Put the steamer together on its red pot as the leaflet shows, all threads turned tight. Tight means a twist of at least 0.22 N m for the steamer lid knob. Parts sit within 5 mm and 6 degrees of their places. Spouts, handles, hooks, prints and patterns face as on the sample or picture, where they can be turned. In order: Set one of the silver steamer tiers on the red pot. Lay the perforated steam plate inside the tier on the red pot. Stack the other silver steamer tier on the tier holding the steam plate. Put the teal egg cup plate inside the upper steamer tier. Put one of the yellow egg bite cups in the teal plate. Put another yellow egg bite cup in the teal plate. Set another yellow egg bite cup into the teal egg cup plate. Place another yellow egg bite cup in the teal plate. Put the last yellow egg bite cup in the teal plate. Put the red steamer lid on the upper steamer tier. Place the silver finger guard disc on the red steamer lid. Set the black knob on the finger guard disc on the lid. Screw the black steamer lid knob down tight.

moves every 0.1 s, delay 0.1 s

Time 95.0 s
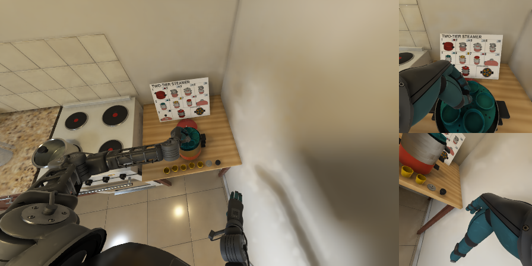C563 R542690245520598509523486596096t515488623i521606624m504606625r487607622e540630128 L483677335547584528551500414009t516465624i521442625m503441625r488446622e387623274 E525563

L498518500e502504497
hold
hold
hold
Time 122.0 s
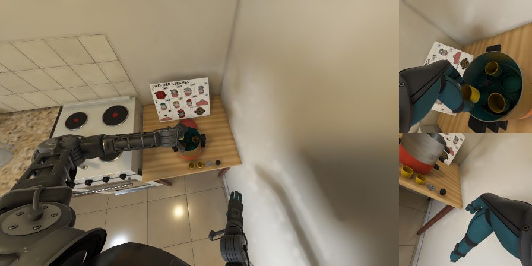C563 R542690245520598509523486596096t515488623i521606624m504606625r487607622e540630128 L473682339478597513447499415021t515478624i515431626m507455565r490458558e386609286 E525563

L500519503
hold
hold
hold
L500502500
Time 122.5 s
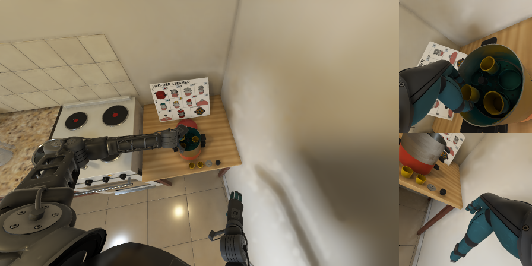C563 R542690245520598509523486596096t515488623i521606624m504606625r487607622e540630128 L473689340479597514445500417021t515478624i515431626m507455565r490458558e387612285 E525563

L500505500
L499509499501500500500
L499511499
L499511500
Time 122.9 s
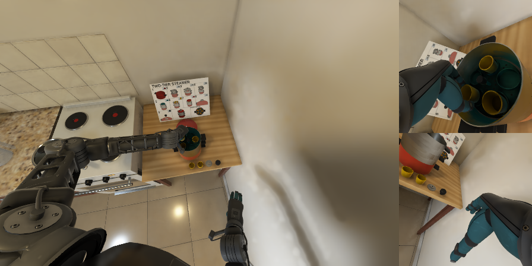C563 R542690245520598509523486596096t515488623i521606624m504606625r487607622e540630128 L473691340479597515445501417021t515478624i515431626m507455565r490458558e388613284 E525563

L500509501
L500505500
hold
hold
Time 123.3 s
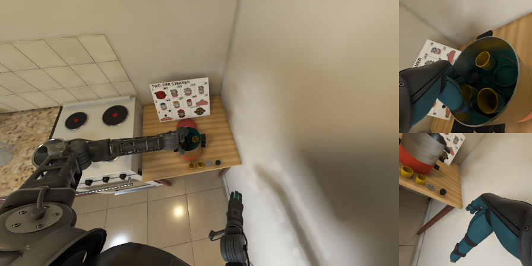C563 R542690245520598509523486596096t515488623i521606624m504606625r487607622e540630128 L473694340479597515445501417021t515478624i515431626m507455565r490458558e389614284 E525563

hold
Lt500496499i500504499
L500499500t499500500i500501500
Lt500502500i500498500
L500498500t500504500i500496500
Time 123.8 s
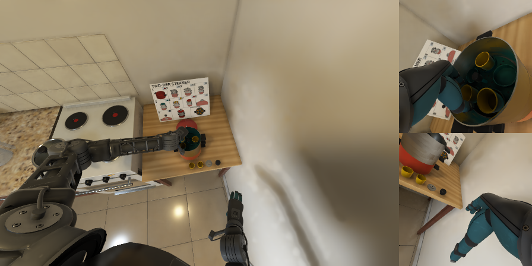C563 R542690245520598509523486596096t515488623i521606624m504606625r487607622e540630128 L473694340479597515445501417022t515479624i515430626m507455565r490458558e389614284 E525563

L500496500t500507500i500491500m500501502r500501502
L501494500500500499500t500505500i500493500m500501505r500501505
L502487496500498499500t500502500i500496500m500500506r500501506
L505480490500495498500m500500506r500501505
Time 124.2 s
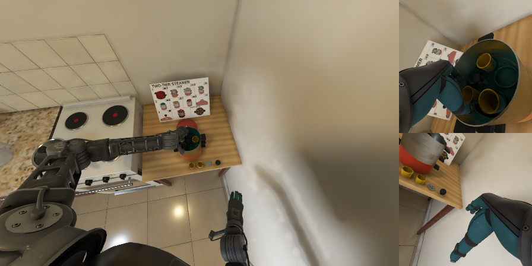C563 R542690245520598509523486596096t515488623i521606624m504606625r487607622e540630128 L473692340480597515445502417032t515485624i515422626m507456568r490459561e388614284 E525563

L510474480500491496500r500501503e498498500
L515471470500488494500m500501503r500500502e501502498
L519470462500485493500e505508496
L520471458500483493500r500500501
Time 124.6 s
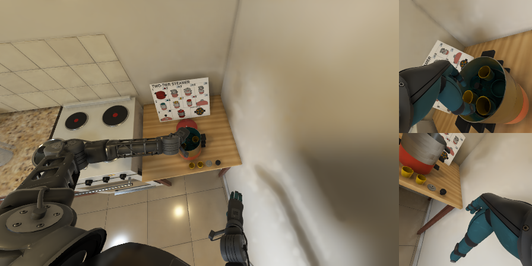C563 R542690245520598509523486596096t515488623i521606624m504606625r487607622e540630128 L478681330484598513457505410031t515485624i515421626m507457574r490460565e387613283 E525563

L518477458500482493500
L515486459500482492500
L509503460500482492500
L503519461500482492500
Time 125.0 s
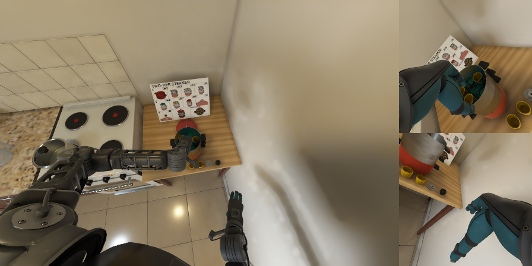C563 R542690245520598509523486596096t515488623i521606624m504606625r487607622e540630128 L485673313493599510483508402031t515485624i515421626m507457574r490460566e392621280 E525563

L498532463500482493500e507522477
L495539464500482493500e506521475
L495541466500482492500e505520473
L495542468500482492500e506519471
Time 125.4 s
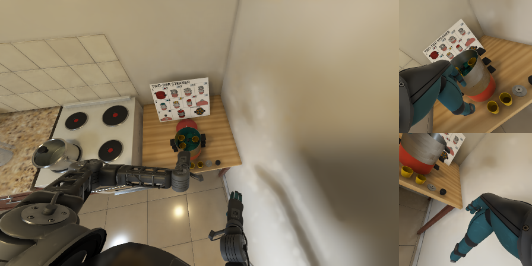C563 R542690245520598509523486596096t515488623i521606624m504606625r487607622e540630128 L485687297501600509510509401031t515485624i515421626m507457574r490460566e395630271 E525563

L497540480501482492500e509516475
L500539493500482492500e512515480
L503537508500482492500e516513486
L505535518500482492500e519512491
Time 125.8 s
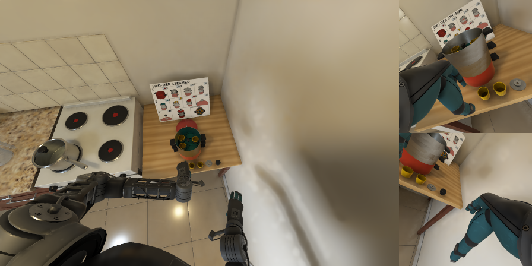C563 R542690245520598509523486596096t515488623i521606624m504606625r487607622e540630128 L485704291510599511536506407031t515485624i515421626m507457574r490460566e398637260 E525563

L506534523500482492500
L506533523500483493500
L505528520500486494500
L504521515501489495500
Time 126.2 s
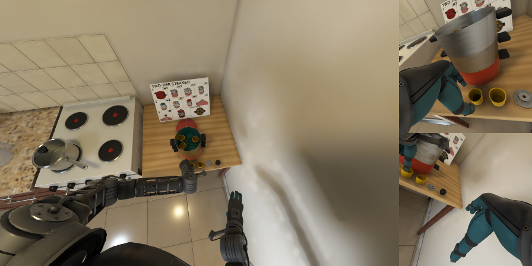C563 R542690245520598509523486596096t515488623i521606624m504606625r487607622e540630128 L487718300517597514559501419031t515485624i515421626m507457574r490460566e407642257 E525563

L502511509501494497500
L501504503500498499500
hold
hold
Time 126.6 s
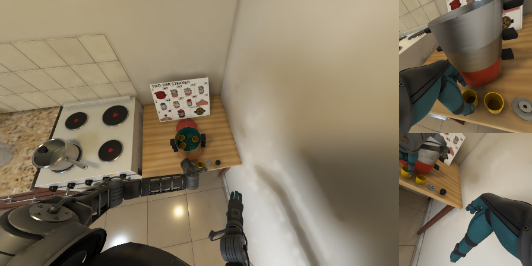C563 R542690245520598509523486596096t515488623i521606624m504606625r487607622e540630128 L488722303520597516565499424031t515485624i515421626m507457574r490460566e412644256 E525563

L500502500
L500504500
L500507500
L500510499
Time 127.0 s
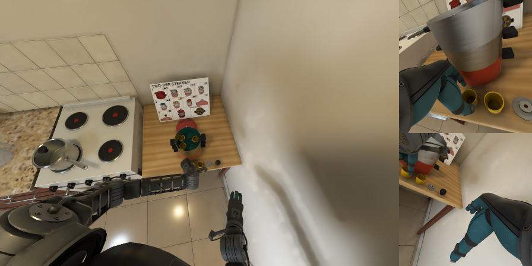C563 R542690245520598509523486596096t515488623i521606624m504606625r487607622e540630128 L488723303520597516565499424031t515485624i515421626m507457574r490460566e412644256 E525563

L500511500
L500510500500500499500
L500506500
hold
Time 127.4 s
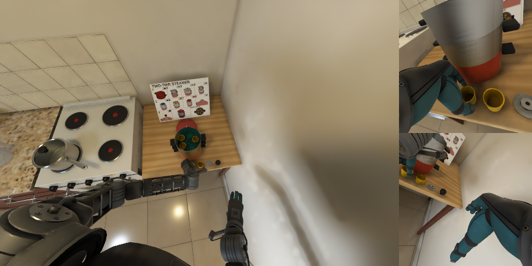C563 R542690245520598509523486596096t515488623i521606624m504606625r487607622e540630128 L488727303520597516565499424031t515485624i515421626m507457574r490460566e414644255 E525563

hold
hold
Lt500495500i500506500
hold
Lt500495500i500506500
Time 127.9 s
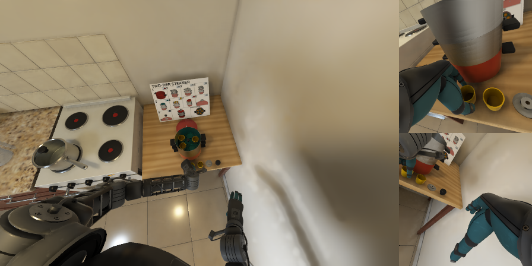C563 R542690245520598509523486596096t515488623i521606624m504606625r487607622e540630128 L488727303520597516565499424027t515483624i515425626m507457574r490460566e414644255 E525563

Lt500496500i500506500
Lt500496500i500506500
Lt500499500i500504500
Lt501496499i501505499m500500499
Lt501492499i501508498m500500497r500500497
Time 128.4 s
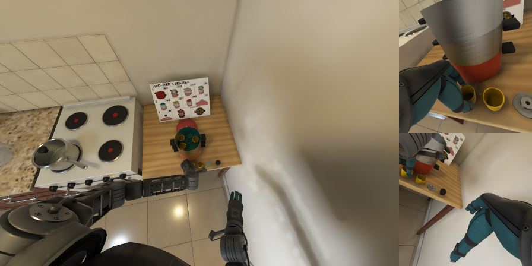C563 R542690245520598509523486596096t515488623i521606624m504606625r487607622e540630128 L488727303520597516565499424021t515480625i515430626m507457574r490460566e414644255 E525563

L500498500
L499494499500501500500t501491498i501508498m500500497r500500497e496498504
L498484497500504500500m500500497r500500497e487495505
L496471495500508500500m500500497r500500497e477491506
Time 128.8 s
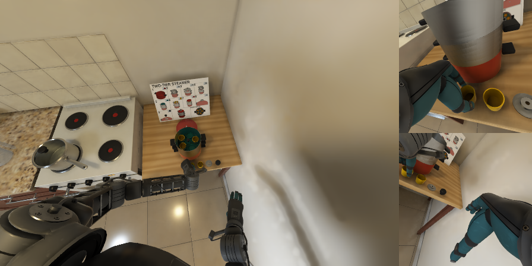C563 R543690245520598509523486596096t515488623i521606624m504606625r487607622e540630128 L488726303520597516565499424020t515479625i515431626m507457571r490460563e413644255 E525563

L492460491500512500500t500492499m500500497r500500497e467486507
L489451488500516500500e460481510
L489447487500519500500m500500497r500499498e458476512
L489446488500520500500e460472514
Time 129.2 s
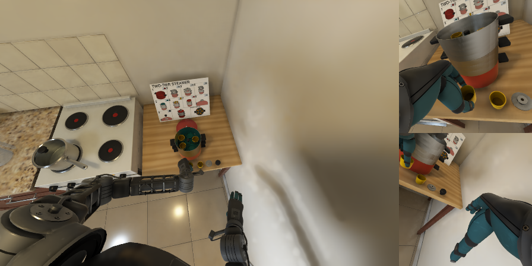C563 R542690245520598509523486596096t515488623i521606624m504606625r487607622e540630128 L485711299523597513551499414020t515479624i516431625m507457567r490460559e400639258 E525563

L491449493500520500500e464470516
L492454501500520500500t501492499m500499499r500499499e469468519
L495460512500520500500e474466521
L498466522500520500500
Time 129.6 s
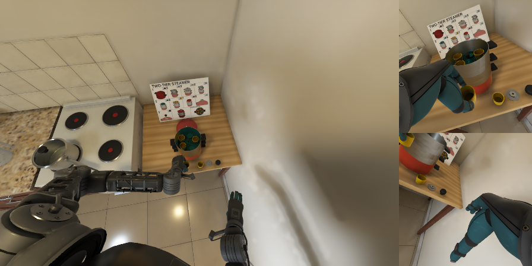C563 R542690245520598509523486596096t515488623i521606624m504606625r487607622e540630128 L481690296525597506525499403020t515479624i516431625m507456565r490459558e385626265 E525563

L499470528500520500500
L499472530500520500500
L499472531500520500500
L500472531500520500500
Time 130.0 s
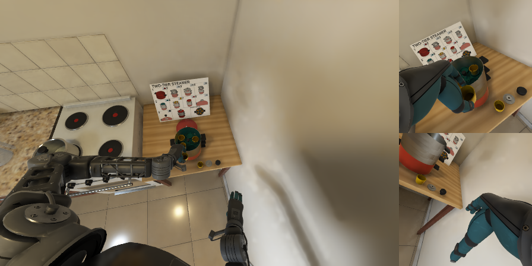C563 R542690245520598509523486596096t515488623i521606624m504606625r487607622e540630128 L481677306526597499496500400021t515479624i516431625m507456565r490458557e377612273 E525563

L500473530500520500500
L501477527500520500500
L503486523500520499500
L505500517500520499500
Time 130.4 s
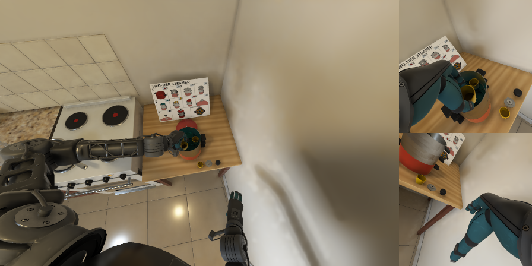C563 R542690245520598509523486596096t515488623i521606624m504606625r487607622e540630128 L481666318524597491467500406021t515479624i516431625m507456565r490458557e373599279 E525563

L507513511500520500500
L510523506500520500500
L511528504500520500500
L511529503500520500500
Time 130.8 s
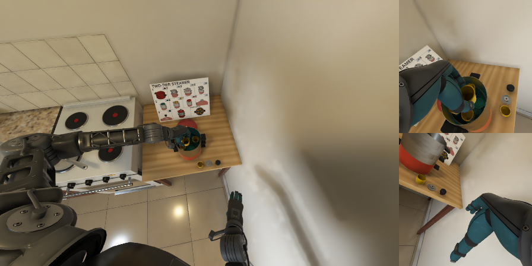C563 R542690245520598509523486596096t515488623i521606624m504606625r487607622e540630128 L483669323521597485441500419021t515479624i516431625m507456565r490458557e375599282 E525563

L511529503500520500500
L510529503500520500500
L509527503500517500500
L507524502501513500500
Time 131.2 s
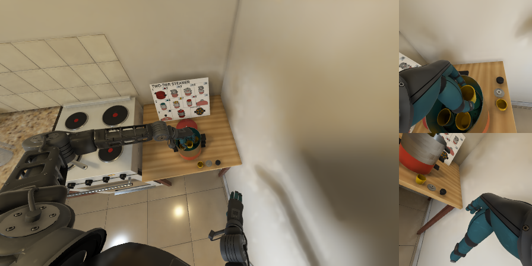C563 R542690245520598509523486596096t515488623i521606624m504606625r487607622e540630128 L488681324516596479421500439021t515479624i516431625m507456565r490458557e382604286 E525563

L504518501501508500500
hold
hold
L500500500
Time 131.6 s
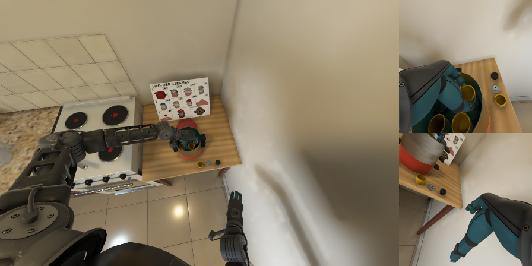C563 R542690245520598509523486596096t515488623i521606624m504606625r487607622e540630128 L490689325513597478414500449021t515479624i516431625m507456565r490458557e387607288 E525563

hold
L500502500500500501500t502491499i500508499
L500504500
L500507500500500501500
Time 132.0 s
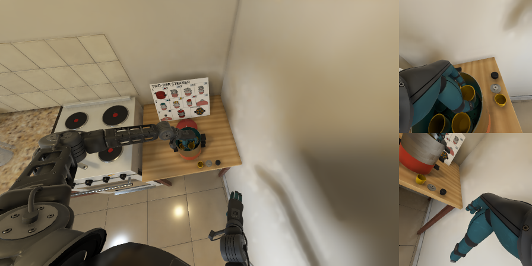C563 R542690245520598509523486596096t515488623i521606624m504606625r487607622e540630128 L490689325513597478414500450021t515479625i515431626m507456565r490458557e387607288 E525563

L500510500500500501500e505502503
L500511500500500501500
L500510500
L500508500
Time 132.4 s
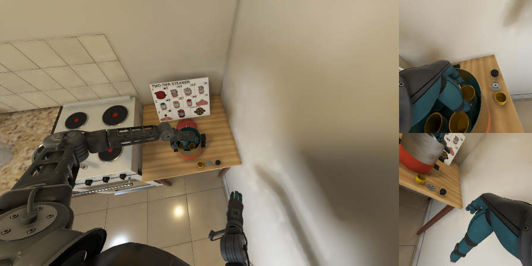C563 R542690245520598509523486596096t515488623i521606624m504606625r487607622e540630128 L490693325512597478414499450020t516478625i514430626m507456565r490458557e389608289 E525563

hold
L500501500t499492498
hold
hold
